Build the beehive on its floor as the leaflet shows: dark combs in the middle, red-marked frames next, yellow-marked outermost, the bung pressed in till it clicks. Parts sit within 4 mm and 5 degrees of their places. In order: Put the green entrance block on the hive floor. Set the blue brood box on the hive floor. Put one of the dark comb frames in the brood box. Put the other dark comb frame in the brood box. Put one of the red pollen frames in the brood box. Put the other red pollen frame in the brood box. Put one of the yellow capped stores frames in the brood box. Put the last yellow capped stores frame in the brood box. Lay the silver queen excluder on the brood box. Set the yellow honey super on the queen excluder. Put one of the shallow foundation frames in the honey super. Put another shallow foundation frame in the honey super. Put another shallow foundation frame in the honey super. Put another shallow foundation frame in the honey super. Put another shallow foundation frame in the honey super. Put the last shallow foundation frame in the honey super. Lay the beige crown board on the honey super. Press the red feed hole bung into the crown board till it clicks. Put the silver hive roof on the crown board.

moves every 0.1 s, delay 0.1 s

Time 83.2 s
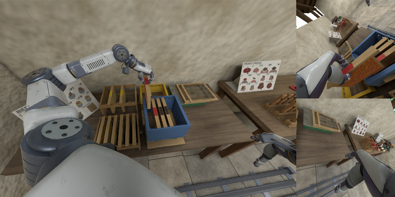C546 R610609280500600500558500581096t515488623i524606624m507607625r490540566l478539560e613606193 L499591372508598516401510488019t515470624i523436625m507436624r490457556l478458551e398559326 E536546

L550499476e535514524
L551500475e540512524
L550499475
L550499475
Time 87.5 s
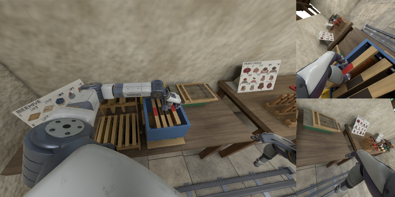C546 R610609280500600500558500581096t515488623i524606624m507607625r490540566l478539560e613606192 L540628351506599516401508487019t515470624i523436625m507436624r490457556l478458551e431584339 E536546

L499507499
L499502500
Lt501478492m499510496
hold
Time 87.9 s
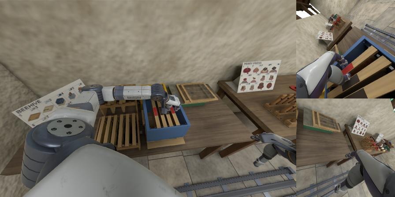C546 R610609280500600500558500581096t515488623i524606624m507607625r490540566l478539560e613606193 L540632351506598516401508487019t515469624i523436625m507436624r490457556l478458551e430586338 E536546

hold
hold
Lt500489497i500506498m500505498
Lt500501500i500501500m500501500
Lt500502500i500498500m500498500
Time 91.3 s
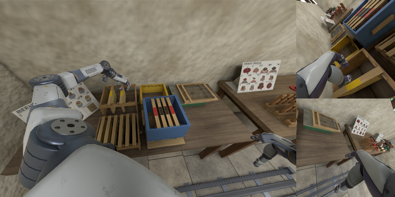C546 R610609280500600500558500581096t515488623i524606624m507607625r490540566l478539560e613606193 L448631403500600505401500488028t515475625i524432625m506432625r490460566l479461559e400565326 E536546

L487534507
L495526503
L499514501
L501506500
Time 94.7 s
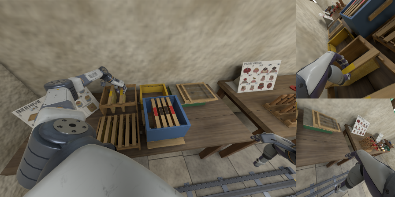C546 R611609280500600500558500581096t515488623i524606624m507607625r490540566l478539560e613606192 L441643407499600505401500488018t515469624i524436625m506436625r491460561l479460555e404572328 E536546

L500446499
L500439500i497516494r499499498l500499498
L500439500
L502440498
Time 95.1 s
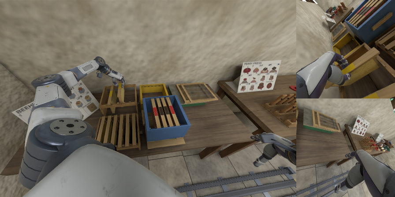C546 R611609280500600500558500581096t515488623i524606624m507607625r490540566l478539560e613606192 L441623407499600505401500488018t515469624i524436625m506436625r490460558l479460553e400564327 E536546

L504442495r500499499l500499499
L514451486
L524462476
L534474466r500499499
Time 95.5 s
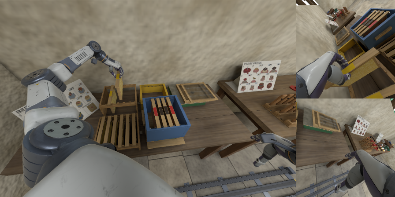C546 R611609280500600500558500581096t515488623i524606624m507607625r490540566l478539560e613606192 L444601405499600505401500488018t515469624i523436625m506436625r490459557l478459551e398559325 E536546

L539483461
L542489459
L541490460500499499500
L541491459
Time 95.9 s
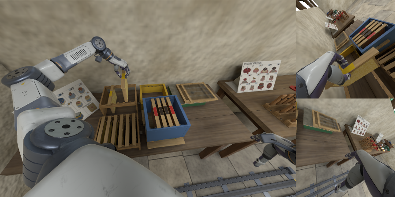C546 R610609280500600500558500581096t515488623i524606624m507607625r490540566l478539560e613606192 L459593390498600505401499488018t515469624i523436625m506436625r490458556l478459551e392554320 E536546

L541491459
L541493459
L542495459
L542497459
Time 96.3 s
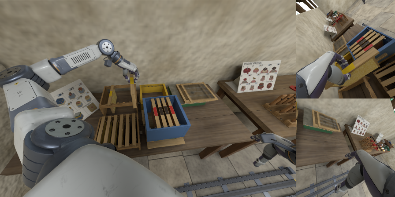C546 R611609280500600500558500581096t515488623i524606624m507607625r490540566l478539560e613606192 L476590373499600505401499487018t515469624i523436625m506436625r490458556l478459551e391552318 E536546

L542498459
L541498459e514509516
L539499461e518509518
L531500469
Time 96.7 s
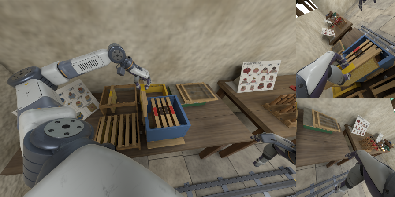C546 R610609280500600500558500581096t515488623i524606624m507607625r490540566l478539560e613606192 L493590356499600505401500487018t515469624i523436625m506436625r490458556l478459551e395556323 E536546

L521504478
L511510489
L504517496t502470488r500499499
L500519499
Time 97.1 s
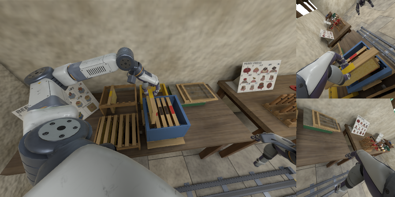C546 R610609280500600500558500581096t515488623i524606624m507607625r490540566l478539560e613606193 L503592346499600505401500487018t515469624i523436625m506436625r490458556l478459551e400559328 E536546

L499519499
L499517499
L500515499
L500508500
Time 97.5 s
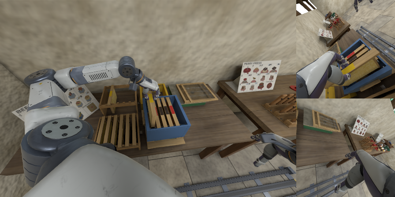C546 R610609280500600500558500581096t515488623i524606624m507607625r490540566l478539560e613606193 L503601346499600505401500487018t514469624i523436625m506436625r490457556l478459551e399560327 E536546

hold
L500498500
hold
hold
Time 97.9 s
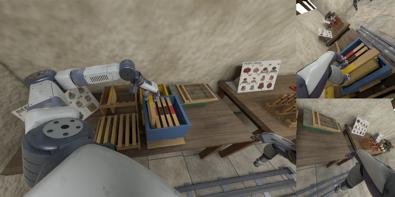C546 R610609280500600500558500581096t515488623i524606624m507607625r490540566l478539560e613606192 L503603346499600505401500487018t514469624i523436625m506436625r490457556l478459551e399560326 E536546

hold
hold
hold
hold
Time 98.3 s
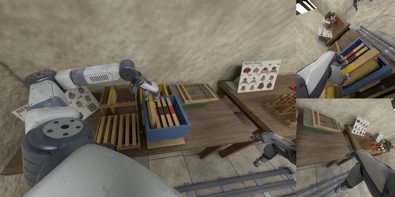C546 R610609280500600500558500581096t515488623i524606624m507607625r490540566l478539560e613606193 L503603346499600505401500487018t514469624i523436625m506436625r490457556l478459551e399561326 E536546

hold
hold
L500508499
L500519499
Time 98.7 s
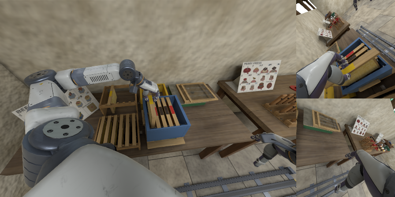C546 R610609280500600500558500581096t515488623i524606624m507607625r490540566l478539560e613606193 L503603346499600505401500487018t514469624i523436625m506436625r490457556l478459551e399561326 E536546

L501533499
L501542500
L501543499
L501539499
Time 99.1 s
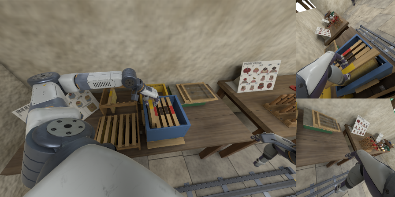C546 R610609280500600500558500581096t515488623i524606624m507607625r490540566l478539560e613606193 L503616346499600505401500487018t514469624i523436625m506436625r490457556l478459551e399563326 E536546

L501528499
L500517499
L499506499
L500501499
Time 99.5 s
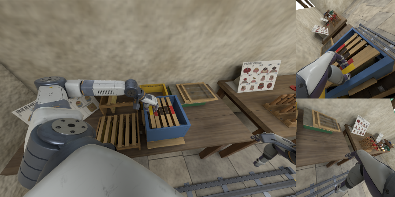C546 R610609280500600500558500581096t515488623i524606624m507607625r490540566l478539560e613606192 L504629346499600505401500487018t514469624i523436625m506436625r490457556l478459551e400567326 E536546

hold
hold
hold
hold
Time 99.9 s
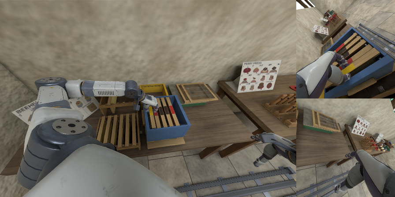C546 R610609280500600500558500581096t515488623i524606624m507607625r490540566l478539560e613606193 L504630346499600505401500487018t514469624i523436625m506436625r490457556l478459551e401568326 E536546

L500499500500500502500t501481494i499509497m500510496
L500498501499500504500t500497499i500502499m500502499
L501497501499500508500t500502500i500498500m500498500
L501497500499499511500t500504500i500496500m500497500
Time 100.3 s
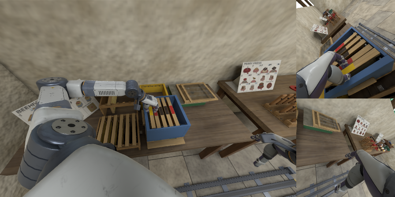C546 R610609280500600500558500581096t515488623i524606624m507607625r490540566l478539560e613606193 L504630346497600504401497487019t514470624i523436625m506435625r490457556l478459551e401568327 E536546

L501497500499499513500m500497500
L501498500498499513500t500504500i500499500m500498500r500502504l500500502
L499499500498500510500t501503500l500501503
L497501499499500507500t501501500r500501503
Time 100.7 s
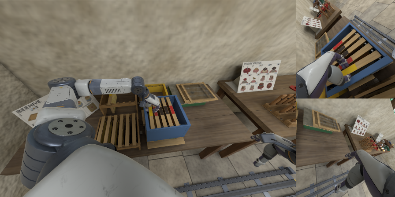C546 R610609280500600500558500581096t515488623i524606624m507607625r490540566l478539560e613606193 L503629346480598502403481486026t514473624i523432625m506432625r490458556l478459552e409572332 E536546

L495502499i501500500r500501505l501502503
L494502499l501502503
L493502499r500501504
L494502499i500501500l500500502
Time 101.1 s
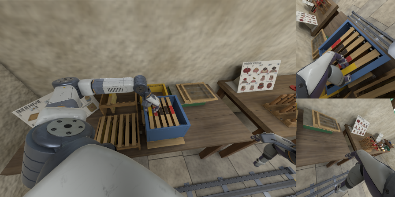C546 R610609280500600500558500581096t515488623i524606624m507607625r490540566l478539560e613606193 L502629346474597502404475486028t515475624i524432625m506431625r490460563l479461556e410572333 E536546

L497500499m500501500
L498500499l500500501
L500497500500500499500m500503499l500500501
L501492500500500497500
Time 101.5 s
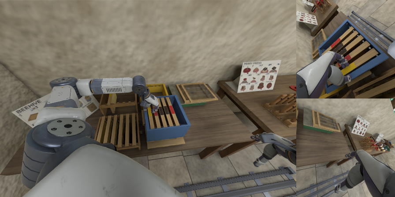C546 R610609280500600500558500581096t515488623i524606624m507607625r490540566l478539560e613606193 L501629346474597502404475486029t515474624i524432625m506430626r490460564l479461558e409572332 E536546

L500485501500500496500m500504499
L496480503500500497500m500501500r500500501l500500501
L486481510501500496500m500499500
L474487518501501494500r500500501
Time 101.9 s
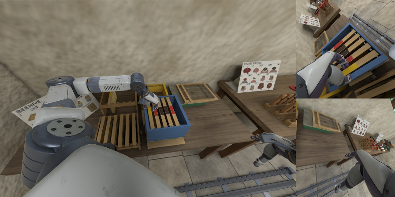C546 R611609280500600500558500581096t515488623i524606624m507607625r490540566l478539560e613606193 L501624346478598502403479486026t515474624i524433625m506434625r490460565l478461559e407569331 E536546

L462494525501501492500
L455499530501501491500
L453502532501501491500r500500501
L453504533501500491500
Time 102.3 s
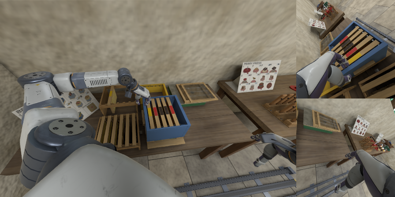C546 R611609280500600500558500581096t515488623i524606624m507607625r490540566l478539560e613606193 L487620356488599504401489487027t515474624i524433625m506432625r490460565l478461559e394559322 E536546

L454506532501500493500
L454507532501500496500
L455509531500501498500
L456510531
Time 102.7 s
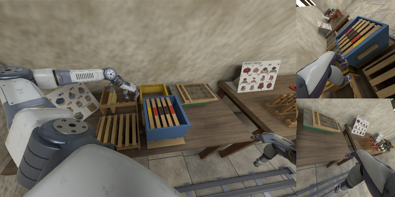C546 R610609280500600500558500581096t515488623i524606624m507607625r490540566l478539560e613606193 L468622370499600505401499487027t515474624i524433625m506432625r490460566l478461559e387549314 E536546

L456511531
L456511531
L455510531
L455510531
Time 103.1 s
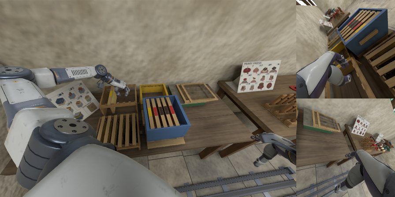C546 R610609280500600500558500581096t515488623i524606624m507607625r490540566l478539560e613606193 L452626381500600504401500488027t515474624i524433625m506432625r490460566l478461559e388550315 E536546

L456511531
L456512531
L457513531
L461516528e521522520
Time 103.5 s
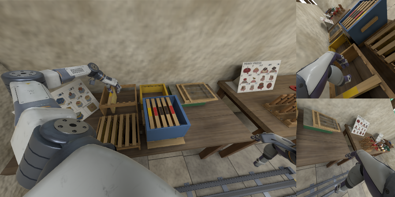C546 R610609280500600500558500581096t515488623i524606624m507607625r490540566l478539560e613606193 L431631395500600504401500488027t515474624i524433625m506432625r490460566l478461559e391557319 E536546

L473523520
L485528512
L493527504
L497519501
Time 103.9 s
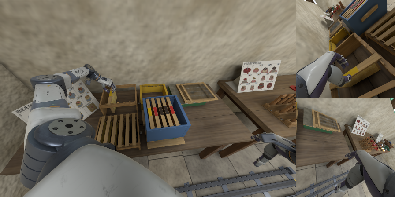C546 R610609280500600500558500581096t515488623i524606624m507607625r490540566l478539560e613606193 L419640404500600504401501488027t515474624i524433625m506432625r490460566l478461559e400566326 E536546

L500509500
hold
L500500500
hold
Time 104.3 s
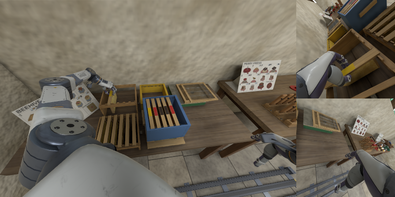C546 R610609280500600500558500581096t515488623i524606624m507607625r490540566l478539560e613606193 L419645404499600505401500488027t515474624i524433625m506432625r490460566l478461559e402569328 E536546

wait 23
Lt500496500i500504500m500504500
L500501500
Lt500496500i500504500m500504500
Lt500501500i500499500m500499500
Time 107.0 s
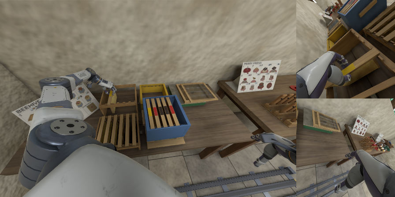C546 R610609280500600500558500581096t515488623i524606624m507607625r490540566l478539560e613606193 L419645404499600505401500488022t515472624i524435625m506435625r490460566l478461559e402569328 E536546

Lt501489497i499505498m500504498r500499499l501500499
Lt502477492i498511497m499510496r500500497l501499498
L500500500t504469488i498515495m499515494l501499497
L500498500r500500497
L500496500i498515495r500500497l500500498
L500492500r500500497l500500498
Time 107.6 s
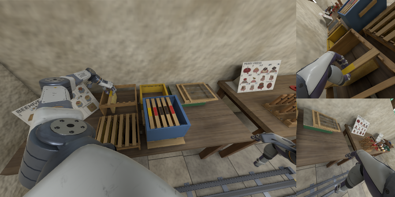C546 R610609280500600500558500581096t515488623i524606624m507607625r490540566l478539560e613606193 L418645404499600505401500488018t515470624i523436625m506436625r490460563l479460556e402569328 E536546

L500483500t503470488r500500497l500500498
L500472500
L500457499501499500500r500500497l500499498
L501446499
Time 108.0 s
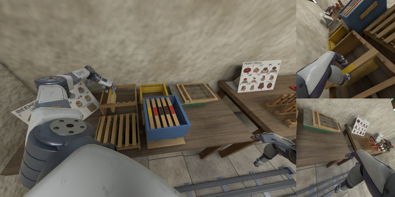C546 R611608280500600500558500581096t515488623i524606624m507607625r490540566l478539560e614606192 L418640404499600504401500488018t515469624i523436625m506436625r491460560l479460554e400566326 E536546

L500441499
L501441500t503471488r499499499l500499498
L502442499
L504442498
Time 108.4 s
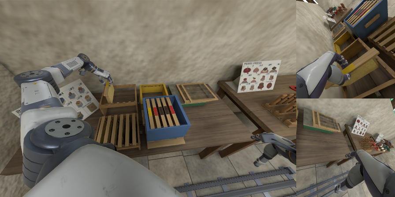C546 R611608280500600500558500581096t515488623i524606624m507607625r490540566l478539560e614606193 L419617404499600505401500487018t515469624i523436625m506436625r490460558l479459552e395558322 E536546

L515451493r500499499
L529462488
L542476483
L550485480i498516494m500515493r500498499
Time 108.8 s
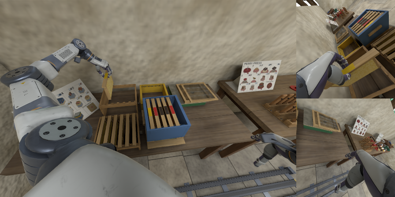C546 R611608280500600500558500581096t515488623i524606624m507607625r490540566l478539560e614606193 L425598402499600505401500487018t515469624i523436625m506436625r490459556l478458551e392553320 E536546

L553491478
L553491479
L553491479
L553491479
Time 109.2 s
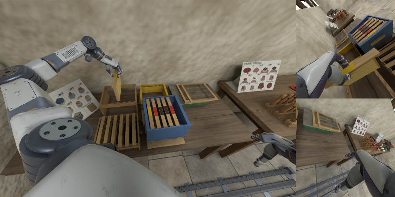C546 R610609280500600500558500581096t515488623i524606624m507607625r490540566l478539560e613606193 L446593393498600505401499487018t515469624i523436625m507436625r490457556l478458551e390552317 E536546

L553491478
L553492478500499499500
L554494478
L553495478e515507517
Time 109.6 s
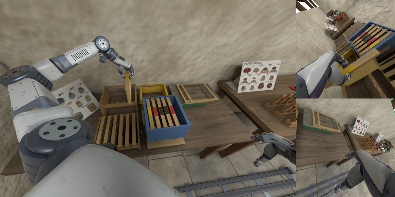C546 R610609280500600500558500581096t515488623i524606624m507607625r490540566l478539560e613606193 L468591385499600505401499487018t515469624i523436625m507436625r490457556l478458551e392553320 E536546

L554496478e519506519
L553497479e522507520
L553499478e525509521
L553499478
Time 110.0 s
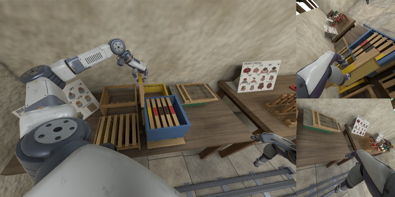C546 R610609280500600500558500581096t515488623i524606624m507607625r490540566l478539560e613606192 L490590376499600505401500486018t515469624i523436625m507436625r490457556l478458551e400557328 E536546

L553498478
L553497479
L554498478
L554498478e541507520
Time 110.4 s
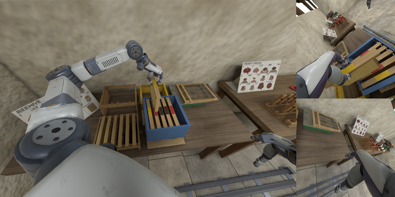C546 R610609280500600500558500581096t515488623i524606624m507607625r490540566l478539560e613606192 L512590367499600505401500486018t515469624i523436625m507436625r490457556l478458551e413561337 E536546

L553498478e543504518
L552498479e546502516
L549498479e545502513
L544498481e543501510
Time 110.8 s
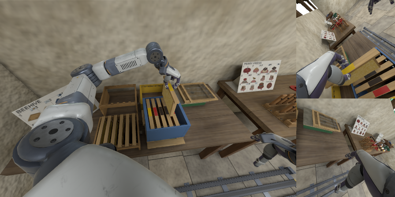C546 R610609280500600500558500581096t515488623i524606624m507607625r490540566l478539560e613606192 L531590359499600505401500486018t515469624i523436625m507436625r490457556l478458551e432564345 E536546

L531501487
L518505493
L507504496
hold
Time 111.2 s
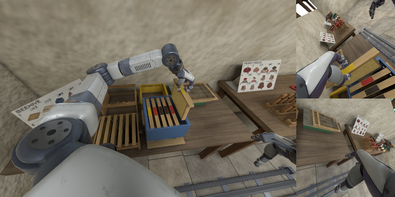C546 R610608280500600500558500581096t515488623i524606624m507607625r490540566l478539560e613606193 L548591353499600505401500486018t515469624i523437625m507436625r490457556l478458551e445564348 E536546

hold
hold
hold
hold
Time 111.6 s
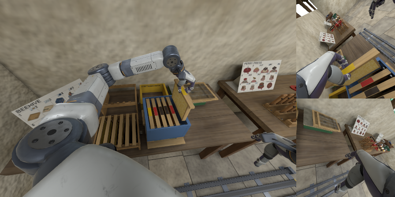C546 R610608280500600500558500581096t515488623i524606624m507607625r490540566l478539560e614606193 L549592352499600505401500486018t515469624i523437625m507436625r490457556l478458551e446564347 E536546

hold
hold
hold
hold
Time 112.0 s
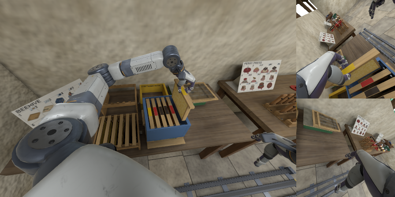C546 R610608280500600500558500581096t515488623i524606624m507607625r490540566l478539560e613606193 L549592352499600505401500486018t515469624i523437625m507436625r490457556l478458551e445564347 E536546

hold
hold
hold
hold
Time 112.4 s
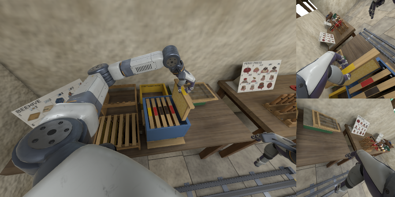C546 R610608280500600500558500581096t515488623i524606624m507607625r490540566l478539560e613606193 L549592352499600505401500486018t515469624i523437625m507436625r490457556l478458551e445564347 E536546

hold
hold
hold
Li498515495m498515493
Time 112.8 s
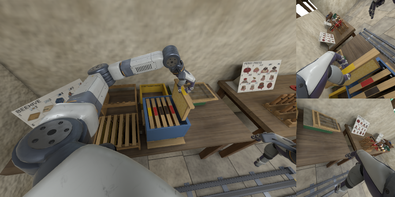C546 R610608280500600500558500581096t515488623i524606624m507607625r490540566l478539560e613606193 L549592352499600505401500486018t515469624i523437625m507436625r490457556l478458551e445564347 E536546

hold
hold
L500502500
L500509499
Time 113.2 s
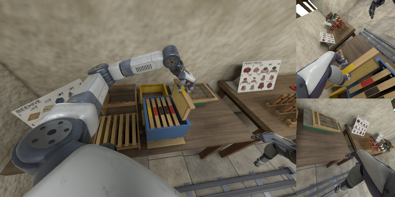C546 R610608280500600500558500581096t515488623i524606624m507607625r490540566l478539560e613606193 L549592352499600505401500486018t515469624i523436625m505436625r490457556l478458551e445564347 E536546

L499515499
L499517499
L499521500
L499528500
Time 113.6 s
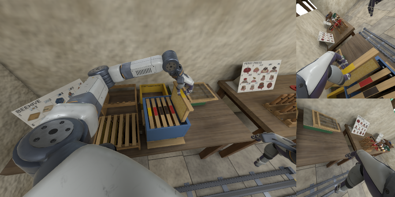C546 R610608280500600500558500581096t515488623i524606624m507607625r490540566l478539560e613606193 L549597352499600505401500486018t515469624i523436625m505436625r490457556l478458551e444567347 E536546

L499537499
L499544499
L498546499e495517494
L498543499e496515494
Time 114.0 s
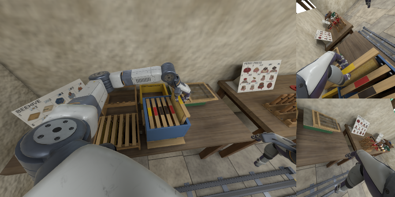C546 R610608280500600500558500581096t515488623i524606624m507607625r490540566l478539560e613606193 L548612352499600505401500486018t515469624i523436625m505436625r490457556l478458551e443574345 E536546

L499533500e498513495
L500522499e499509497
L500511499
hold
